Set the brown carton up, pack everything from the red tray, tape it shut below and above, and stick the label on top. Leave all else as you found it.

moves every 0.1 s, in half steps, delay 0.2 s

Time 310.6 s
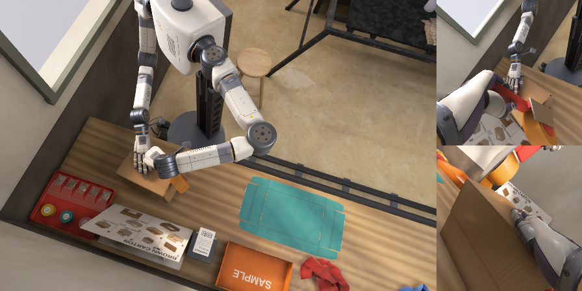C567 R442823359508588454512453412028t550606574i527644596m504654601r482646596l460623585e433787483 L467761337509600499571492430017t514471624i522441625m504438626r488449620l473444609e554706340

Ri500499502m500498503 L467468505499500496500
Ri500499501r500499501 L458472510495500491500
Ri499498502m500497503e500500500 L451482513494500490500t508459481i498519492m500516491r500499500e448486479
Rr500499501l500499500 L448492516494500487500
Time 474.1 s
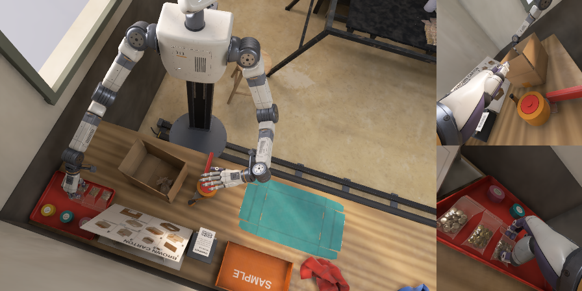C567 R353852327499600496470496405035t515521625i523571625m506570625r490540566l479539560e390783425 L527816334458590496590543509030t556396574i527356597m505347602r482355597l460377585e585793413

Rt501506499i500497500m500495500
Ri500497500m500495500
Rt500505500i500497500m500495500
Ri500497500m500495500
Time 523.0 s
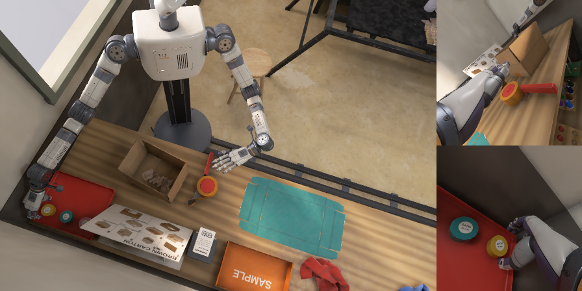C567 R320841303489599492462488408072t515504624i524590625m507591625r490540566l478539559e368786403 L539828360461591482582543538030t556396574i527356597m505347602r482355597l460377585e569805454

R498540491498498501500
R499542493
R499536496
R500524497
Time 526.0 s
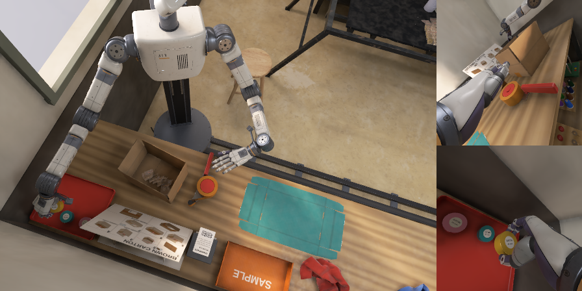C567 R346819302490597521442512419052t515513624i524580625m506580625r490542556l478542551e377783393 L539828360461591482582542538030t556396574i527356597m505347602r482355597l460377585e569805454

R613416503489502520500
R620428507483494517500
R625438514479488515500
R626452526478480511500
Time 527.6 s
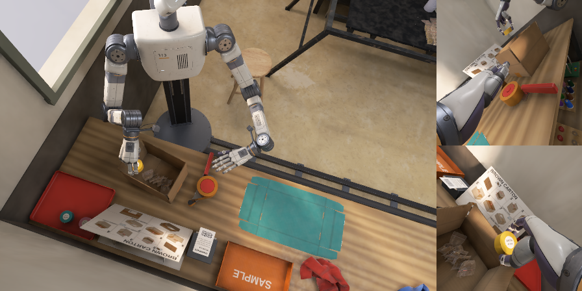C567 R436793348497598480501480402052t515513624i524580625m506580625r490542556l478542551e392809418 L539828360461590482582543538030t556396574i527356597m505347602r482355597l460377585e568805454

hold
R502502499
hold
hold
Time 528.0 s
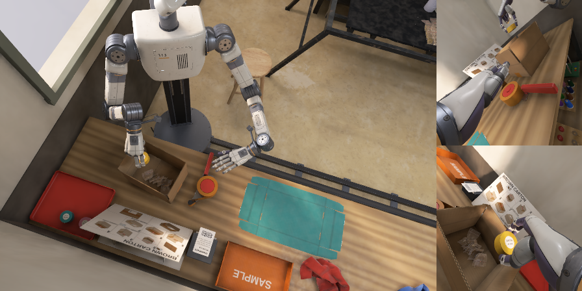C567 R439794352500598482506482402052t515513624i524580625m506580625r490542556l478542551e393810420 L539828360461591482582543538030t556396574i527356597m505347602r482355597l460377585e568805454

hold
R500522500504500499500
R500548497510500499500
R499580496516500500500
R498600494520500501500
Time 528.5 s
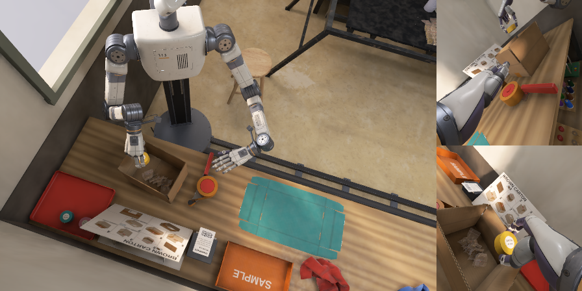C567 R439797352501599485506485401052t515513624i524580625m506580625r490542556l478542551e392811423 L539828360461591482582543538030t556396574i527356597m505347602r482355597l460377585e568805454

R498612494523500502500
R499612493523500502500
R500606494521500500500
R500596494518500500500
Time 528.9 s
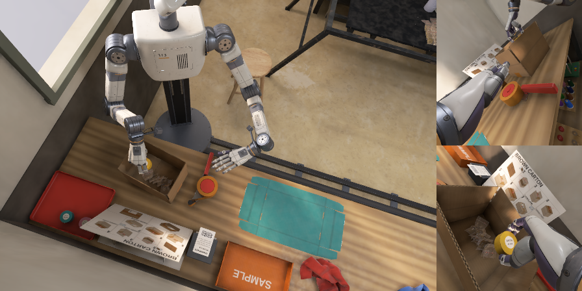C567 R439819351500600500506500400052t515513624i524580625m506580625r490542556l478542551e391813430 L539828360461591482582543538030t556396574i527356597m505347602r482355597l460377585e568805454

R499578496516500500500
R496560495511500501500
R497542497508500501500
R500526497506500500500t501512499i499494500m500495499r500501500
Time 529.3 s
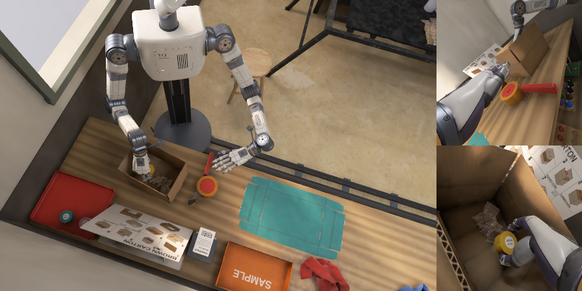C567 R438838351499599514506514401052t515513624i524580625m506580625r490542556l478542551e392814432 L539828360461591482582542538030t556396574i527356597m505347602r482355597l460377585e568805454

R502512499t500504500i500498500m500498500
R500504500t500499500i500501500m500501500r500499500
Rt500497500i500503500m500503500r500499500
Rt500495500i500505500m500505500
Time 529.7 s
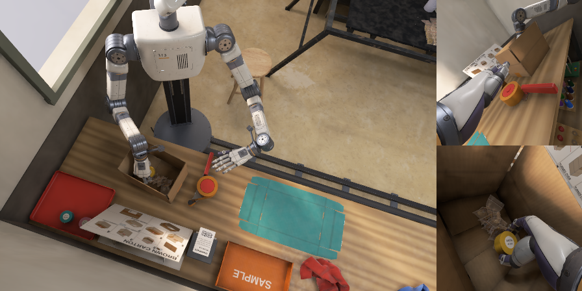C567 R438843350499599517506517402053t515513624i524581625m506581625r490543556l478542551e393814432 L539828360461591482582543538030t556396574i527356597m505347602r482355597l460377585e568805454

Rt500495500i500505500m500505500r500499504l501498503
Rm500503500l500499503
Rt500499500i500501500r500499507l501498506
Rl500499504
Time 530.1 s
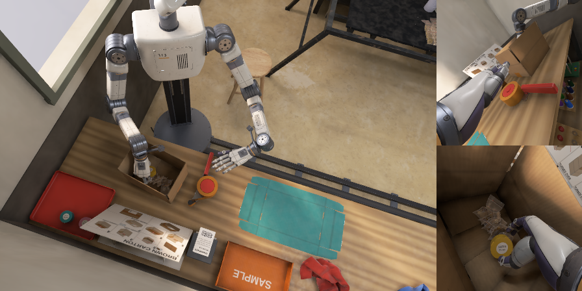C567 R438843350499599517506517402063t514508624i524586625m507586625r491541558l478541552e393814432 L539828360461591482582543538030t556396574i527356597m505347602r482355597l460377585e568805454

Rr500500504
Rl500500502
Rr500500502
Rl500500502
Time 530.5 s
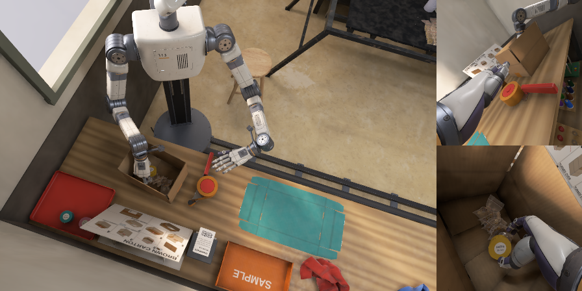C567 R438843350499599517506517402064t514507624i524586625m507586625r491540564l478540557e393814432 L539828360461591482582543538030t556396574i527356597m505347602r482355597l460377585e568805454

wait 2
Rl501499501
hold
R500496500
R501482502497500500500
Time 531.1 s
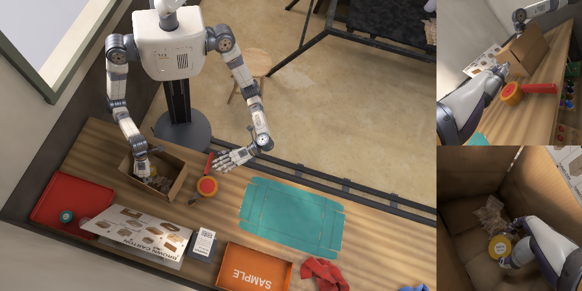C567 R438843350499599517506517402064t514507624i524586625m507586625r491540565l479539559e393814432 L539828360461591482582543538030t556396574i527356597m505347602r482355597l460377585e568805454

R503462503492500499500
R502434506486500499500
R502410509482500500500
R501392510476500500500e488494486
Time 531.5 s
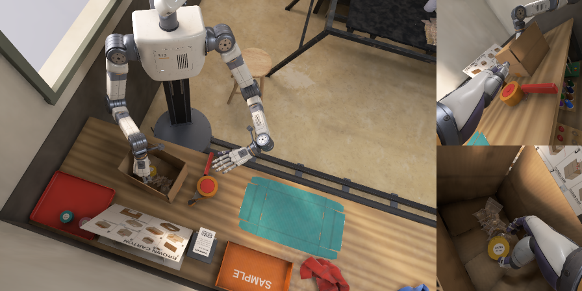C567 R439837351499599513506513401064t514507624i524586625m507586625r491540565l479539560e392814432 L539828360461591482582543538030t556396574i527356597m505347602r482355597l460377585e568805454

R502380511473500499500e492492478
R503376510473500499500e499490469
R497386503476504500500t501496500i499504500m500504500
R478416477480512501500
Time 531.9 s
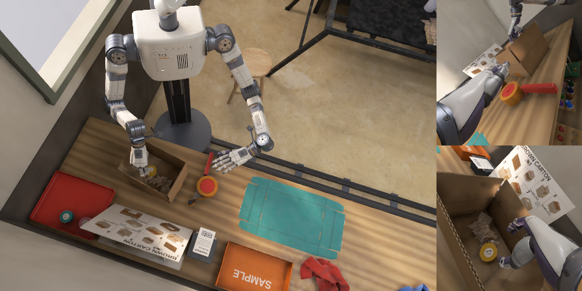C567 R439813352500600494506494400064t514507624i524586625m507586625r491540565l479539560e391813428 L539828360461590482582543538030t556396574i527356597m505347602r482355597l460377585e568805454

R454450450485520505500
R432480424492528509500i500501500
R416498412495532510500
R406506412498532510500
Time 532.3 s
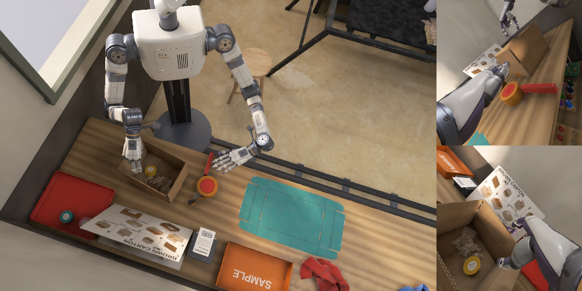C567 R432797345496598481495481402071t515504624i523590625m507590625r491540565l479539560e391809419 L539828360461590482582543538030t556396574i527356597m505347602r482355597l460377585e568805454

R403508418498532510500
R398510422501534510500e480476467
R393514425502532509500e478472466
R390520434507530508500e481474469
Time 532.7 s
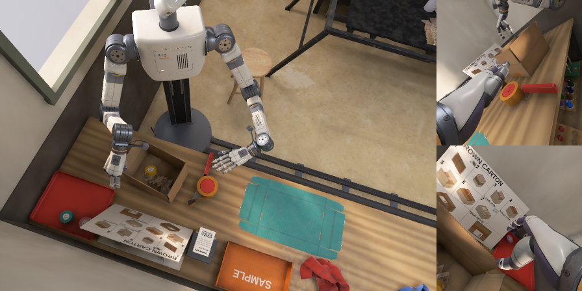C567 R412798326485597482473478406072t515503624i524590626m507590625r491540565l479539560e388805412 L539828360461591482582543538030t556396574i527356597m505347602r482355597l460377585e568805454

R388526438508528506500e482474470
R385532443510526505500e482472470
R385542449510524502500e481470472
R386552453513520500500
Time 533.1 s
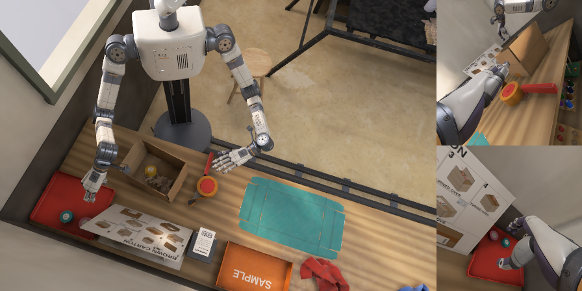C567 R388802312477597492454482413072t515503624i524590626m507590625r491540565l479539560e384798405 L539828360461591482582543538030t556396574i527356597m505347602r482355597l460377585e568805454

R390564458513514497500
R398576461511508491500
R405586466504504486500
R413592469490500482500
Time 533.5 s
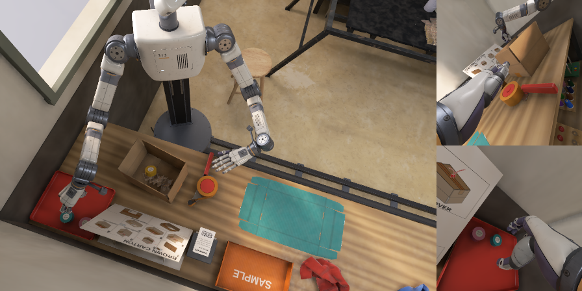C567 R364814302478598504443491418072t515503624i524590626m507590625r491540565l479539560e381792399 L539828360461591482582543538030t556396574i527356597m505347602r482355597l460377585e568805454

R420592474479500479500
R439570484474502483500
R458544491475502487500
R479522497485502495500
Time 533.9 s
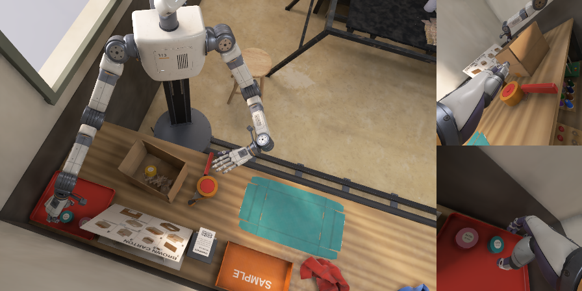C567 R347832295492600497441493420072t515503624i524590626m507590625r491540565l479539560e378790399 L539828360461591482582543538030t556396574i527356597m505347602r482355597l460377585e568805454

hold
hold
hold
hold
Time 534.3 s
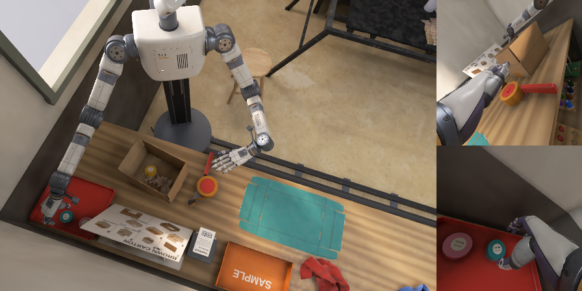C567 R343836294496599488439488421072t515503624i524590626m507590625r491540565l479539560e377791401 L539828360461590482582543538030t556396574i527356597m505347602r482355597l460377585e568805454

hold
hold
hold
hold
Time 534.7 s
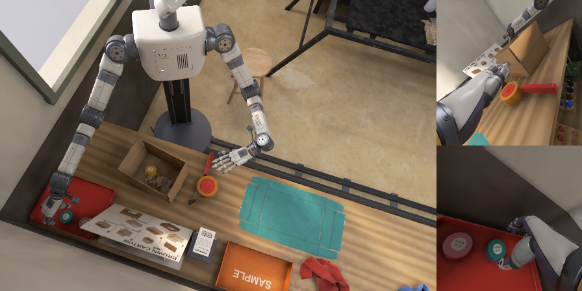C567 R343836294496599488439488421072t515503624i524590626m507590625r491540565l479539560e377791401 L539828360461591482582543538030t556396574i527356597m505347602r482355597l460377585e568805454

hold
hold
R499512498
R499526496
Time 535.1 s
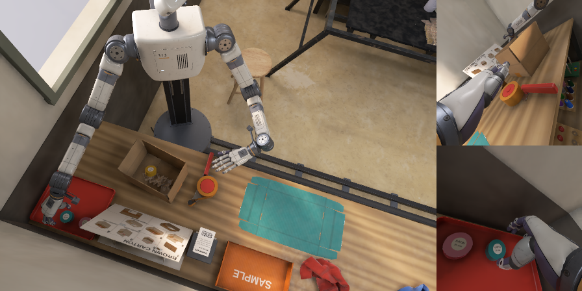C567 R343836294496599488439488421072t515503624i524590626m507590625r491540565l479539560e377791401 L539828360461591482582543538030t556396574i527356597m505347602r482355597l460377585e568805454

R499544493
R499552493
R499550496
R499542498
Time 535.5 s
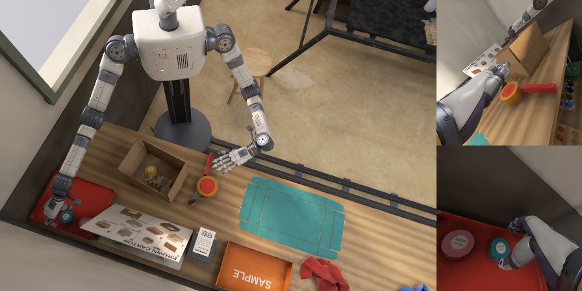C567 R343845293496599489439489421072t515503624i524590626m507590625r491540565l479539560e379790398 L539828360461591482582542538030t556396574i527356597m505347602r482355597l460377585e568805454

R500528500
R500518500
R500510500
hold
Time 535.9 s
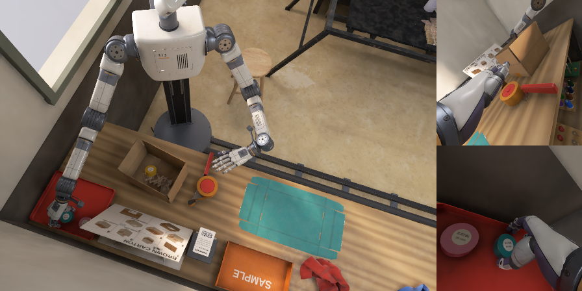C567 R343851293496599488439488421072t515503624i524590626m507590625r491540565l479539560e381789396 L539828360461591482582543538030t556396574i527356597m505347602r482355597l460377585e568805454

hold
Rt500512500i500489500m500488500
hold
Rt500512500i500489500m500489500
Rt500503500i500500499m500499500
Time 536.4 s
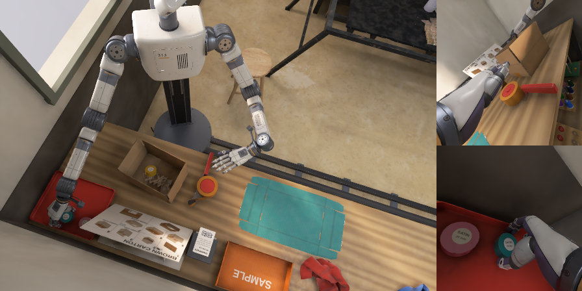C567 R343852293496599489439489421057t515510625i524582626m507582625r491540565l479539560e381789396 L539828360461591482582543538030t556396574i527356597m505347602r482355597l460377585e568805454

Rt500508499i500499499m500498499r499500498l500501498
Rt500514499i500497500m500495499r500500497l501500497
Ri499495500
Rt500514498i499492499m500491498r500500497l501500497
Rt501514498i499491499m500490498r500500497
Rl500500498
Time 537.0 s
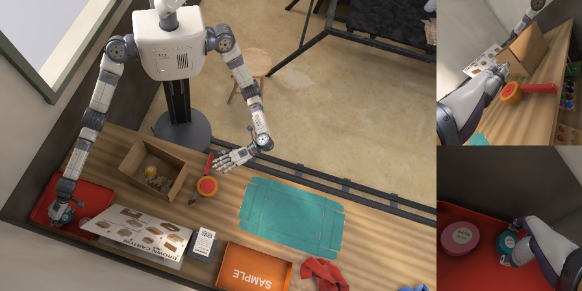C567 R343852293496599489439488421052t515514624i524581625m507581625r491540562l480539557e381789396 L539828360461591482582543538030t556396574i527356597m505347602r482355597l460377585e568805454

Rt501515498r500500497l500500498
R500494500l500500498
R500484500
R503462500499500498500r499501498l500501498
R508440503498498494500
